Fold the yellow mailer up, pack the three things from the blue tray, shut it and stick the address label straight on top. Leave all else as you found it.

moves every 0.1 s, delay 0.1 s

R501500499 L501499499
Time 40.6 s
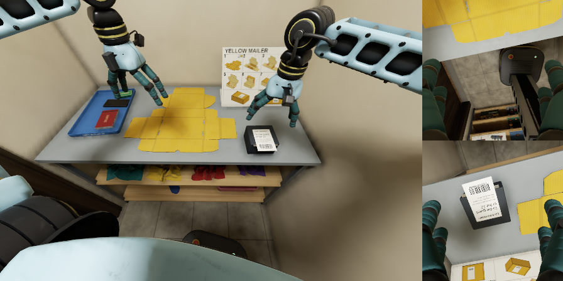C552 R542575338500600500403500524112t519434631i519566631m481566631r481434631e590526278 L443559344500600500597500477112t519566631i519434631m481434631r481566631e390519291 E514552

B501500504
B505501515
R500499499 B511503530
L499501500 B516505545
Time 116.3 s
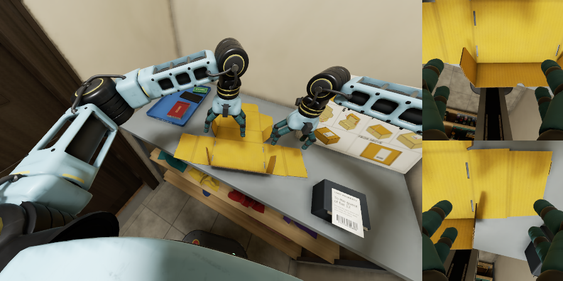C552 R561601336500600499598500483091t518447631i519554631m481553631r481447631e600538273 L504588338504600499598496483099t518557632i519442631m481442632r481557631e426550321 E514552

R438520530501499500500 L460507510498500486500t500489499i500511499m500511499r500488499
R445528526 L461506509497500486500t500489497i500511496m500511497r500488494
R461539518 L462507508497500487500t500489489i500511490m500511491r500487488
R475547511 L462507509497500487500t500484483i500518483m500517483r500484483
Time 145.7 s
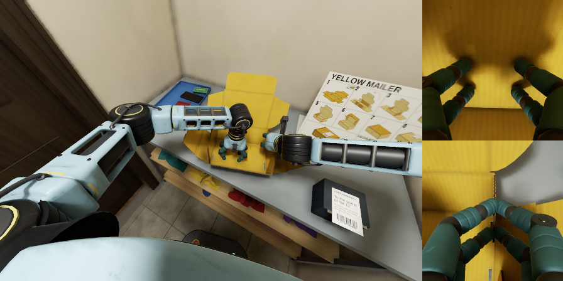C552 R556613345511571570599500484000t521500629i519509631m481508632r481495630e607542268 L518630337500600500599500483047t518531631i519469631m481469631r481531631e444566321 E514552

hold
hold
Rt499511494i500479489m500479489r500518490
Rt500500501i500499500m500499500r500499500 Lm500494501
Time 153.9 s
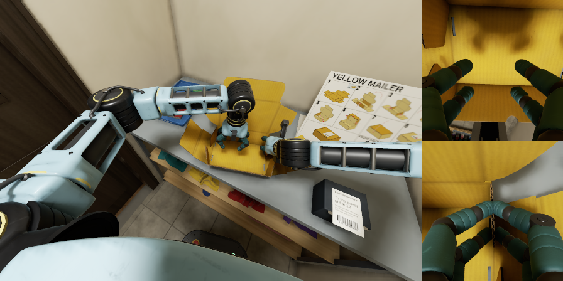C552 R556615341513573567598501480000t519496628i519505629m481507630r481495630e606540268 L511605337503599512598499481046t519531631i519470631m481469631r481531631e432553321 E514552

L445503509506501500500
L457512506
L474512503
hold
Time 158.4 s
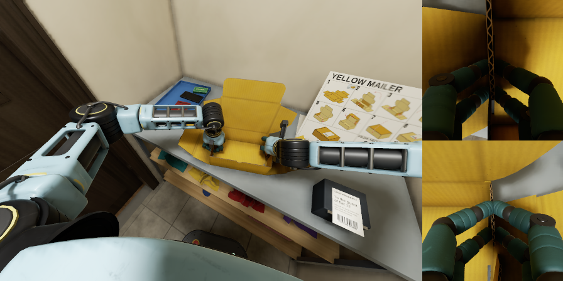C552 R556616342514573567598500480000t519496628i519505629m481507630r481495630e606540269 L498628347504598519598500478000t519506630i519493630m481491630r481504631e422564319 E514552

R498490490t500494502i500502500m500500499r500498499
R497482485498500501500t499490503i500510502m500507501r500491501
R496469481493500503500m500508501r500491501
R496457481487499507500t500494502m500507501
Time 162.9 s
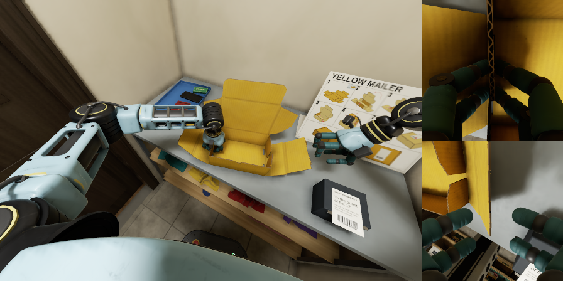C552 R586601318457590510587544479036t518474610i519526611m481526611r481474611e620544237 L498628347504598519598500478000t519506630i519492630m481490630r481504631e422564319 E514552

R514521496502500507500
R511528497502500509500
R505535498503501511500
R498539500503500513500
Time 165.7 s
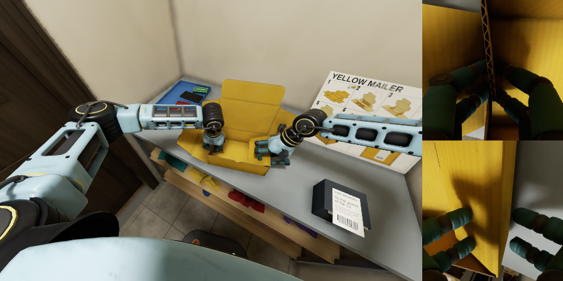C552 R548621327476597505594524478037t518473611i519526611m481526611r481473611e605536268 L498628347504598519598500478000t519506630i519492630m481490631r481504631e422563319 E514552

R501518499496500480500r500500499
R501518499496501484500
R501513499498500489500
hold
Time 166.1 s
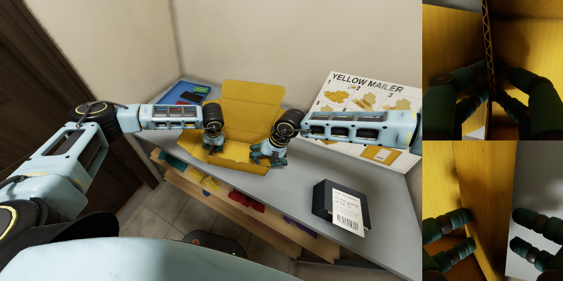C552 R549626326496600500597504477038t518473612i519526611m481526611r481474610e597535276 L498628347504598519598500478000t519506630i519492630m481490631r481504631e422563319 E514552

Rt500501499r500499501
hold
hold
Rr500499501
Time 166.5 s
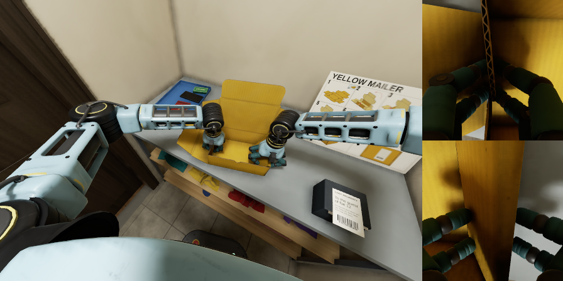C552 R549628326500600500597500477037t518473611i519526611m481526610r481474610e594535278 L498628347504598519598500478000t519506630i519492630m481490631r481504631e422563319 E514552

Ri500497498m500496498
R501502499
R502504499i500497499e502506500
R502505499499500499500i500495500m500495500e503509500
R503505499499500498500i500495500m500495500e502510501
R504505499499500497500i500495500m500495500e500508502
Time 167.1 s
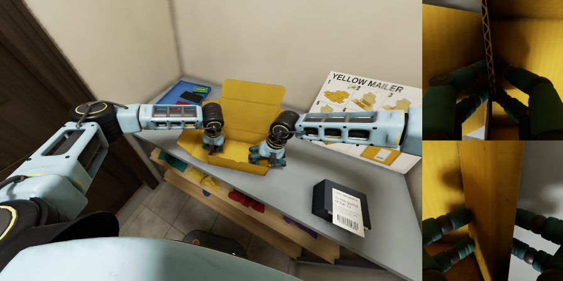C552 R549628326500600500597500477033t518474611i519523609m481522609r481474611e595536278 L498628347504598519598500478000t519506630i519492630m481490631r481504631e422563319 E514552

R504506499i500495500m500495500e499505502
R505506498500500497500i500495500m500495500e499505502
R505506498500500497500i500495500m500495500e498502502
R506507498499500496500i500495500m500495500e497503503
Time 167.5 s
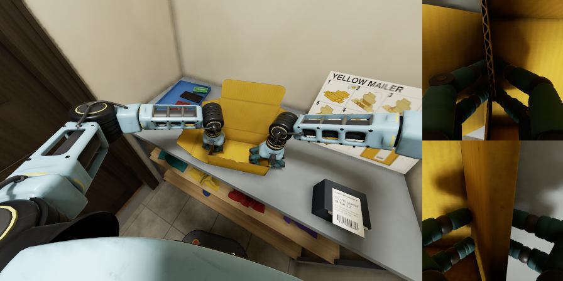C552 R550630326503600499597497477026t518474611i519516609m481515609r481473611e595538278 L498628347504598519598500478000t519506630i519492630m481490631r481504631e422563319 E514552

R507508498499501496500i500495500m500495500
R507509498499501496500t500501500i500499500m500499500r500501500
R508510498499500496500t500506497i500493495m500493495r500510496
R508510498499500497500t500512494i500487489m500487489r500518491
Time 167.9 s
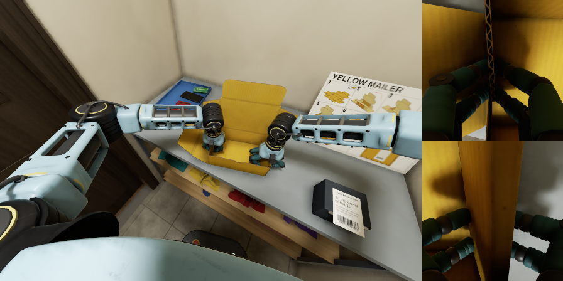C552 R551630326506600499597494477023t518474610i519513610m481512609r481474611e595538279 L499628347505598519598499478000t519506630i519492630m481490630r481504631e423563319 E514552

R508510498t500515492i500483485m500483485r500522487
R508510497t500513493r500520488
Rt500509495i500487489m500487489r500516491
R502504499t500509494i500488495m500488495r500513493
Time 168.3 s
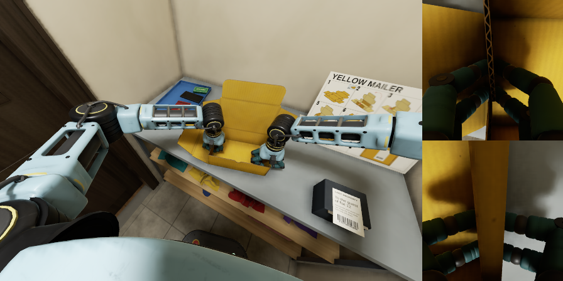C552 R553632326508600498597492476004t518483607i519503602m481503602r481484604e594538280 L498628347504598519598500478000t519506630i519492630m481490631r481504631e422563319 E514552

Rr500514492
hold
Rt500509493i500489493m500489493
hold
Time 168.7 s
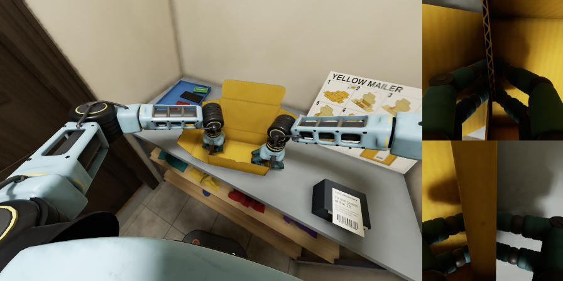C552 R553632326508600498597492476003t518483607i519502604m481502604r481483605e594538280 L498628347504598519598500478000t519506630i519492630m481490631r481504631e423563319 E514552

R501505499r500515490
Rt500508494i500490494m500490494r500513492
R501503499499500496500t500506496i500493497m500492497r500510495
R502502499498500494500t500505497i500494498m500494498r500508496
Rt500504498i500496499m500495499r500507497
R501504499499500496500t500504498m500496499
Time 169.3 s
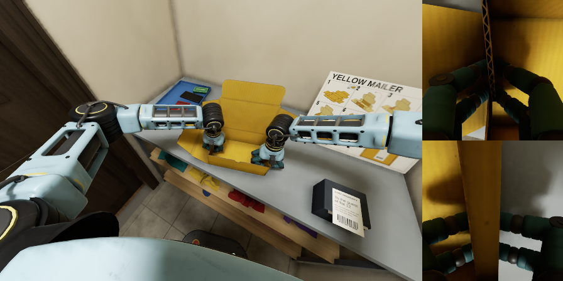C552 R553632326511599497596488476004t518482607i519503604m481503604r481483606e593538280 L498628347504598519598500478000t519506630i519492630m481490631r481504631e422563319 E514552

R501507499t500503498i500497499r500506498
R501510499m500496499r500505498e500510502
R501512499m500497499e501514502
R501513499i500497500r500504499e502514501
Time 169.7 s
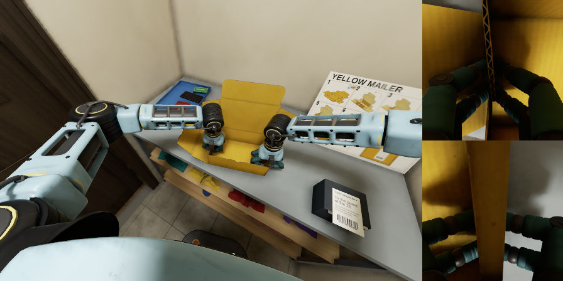C552 R553632326513599496596486476005t518482607i519503605m481503605r481483605e592538281 L498628347505598519598500478000t519506630i519492630m481490631r481504631e423564319 E514552

R501514499t500502499e500512502
R502514499i500497499r500503501e499509502
Re499508502
R502513499
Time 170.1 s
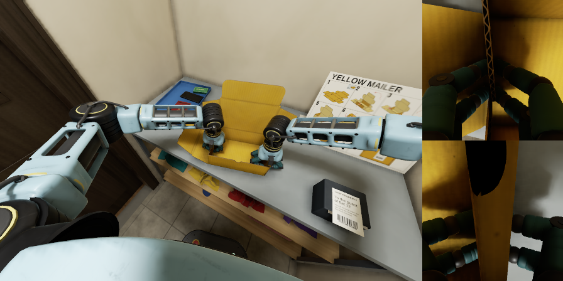C552 R553633326513599497596487476005t518482607i519504606m481504605r481483604e593541281 L498628347505598519598500478000t519506630i519492630m481490631r481504631e423564320 E514552

hold
Rm500497499
hold
hold
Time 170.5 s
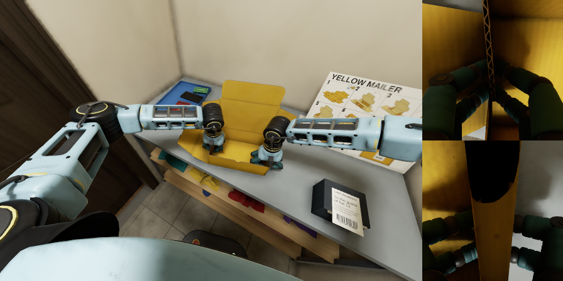C552 R553634326513599497596487476005t518482607i519504605m481504605r481483605e593542282 L499628347505598519598500478000t519506630i519492630m481490631r481504631e423564320 E514552

hold
hold
hold
hold
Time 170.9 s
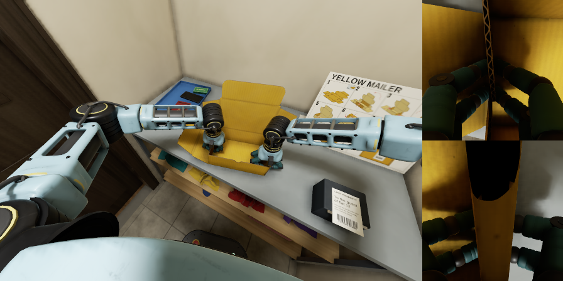C552 R553634326513599497596487476005t518482607i519504605m481504605r481483605e593542282 L499628347505598519598500478000t519506630i519492630m481490631r481504631e423564320 E514552

L500500499t500493497i500512495m500512495r500489495
L500497499t500497499i500504498m500504498r500496498
L500489497t500501500i500499500m500499500r500501500
L500478495t500503500i500497500m500497500r500503500
L499462493497501497500t500505500i500496500m500495500r500505500
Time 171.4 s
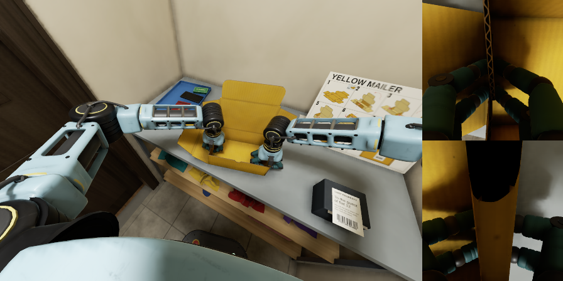C552 R553634326513599497596487476005t518482607i519504605m481504605r481483605e594542281 L498627347504598518598500478001t519507631i519490631m481489631r481506632e422563319 E514552

L498449491493501495500t500506500i500494500m500494500r500509500
L496440491490502492500r500507500
L494437491489502491500i500498500
L485439493488503490500
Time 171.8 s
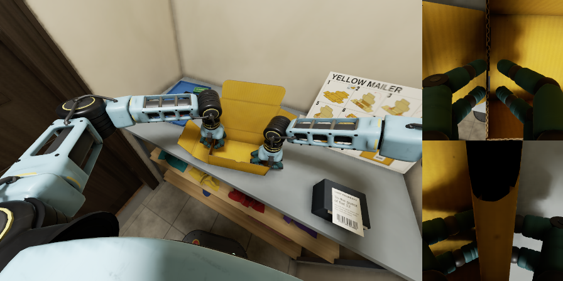C552 R553634326513599497596487476005t518482607i519504605m481504605r481483605e593542281 L497612344510599512597493477013t519513631i519485631m481483631r481514632e417557319 E514552

L473445497488503490500i500501500m500502500
L460454502487503490500m500503500
L454463505488502491500t500501500
L463475505491502493500
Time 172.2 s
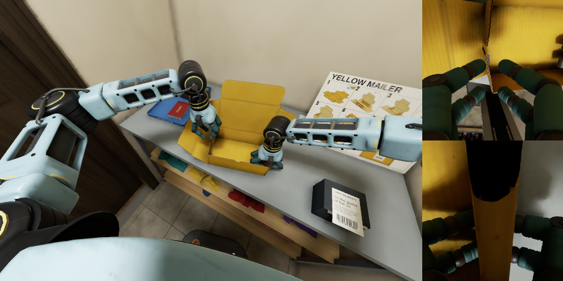C552 R553634326513599497596487476005t518482607i519504605m481504605r481483605e593542281 L491597342520598502595481476013t519514631i519485631m481484631r481514631e410554316 E514552

L478486504
hold
L498498501499500500500
hold
